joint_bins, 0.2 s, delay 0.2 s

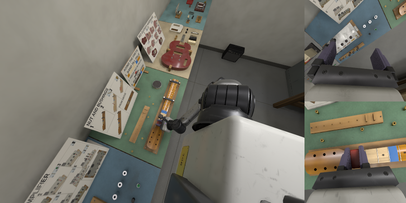R joints -26 47 -49 119 -46 -55 -94, 202 -247 91, 72 -3 -69, 1 -100 6, 21. L joints 38 113 -31 144 -74 63 -9, 293 376 535, 25 -16 -95, -74 -67 -8, 94. Torso joints 693. Base. Head -69 66. Camera 182 -56 890, 15 -39 -91, -93 -36 0

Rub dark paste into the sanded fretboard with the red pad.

124 141 134 126 127 134 138 0 128 128 128 128 128 128 128 255 128 128 128 128 128 128
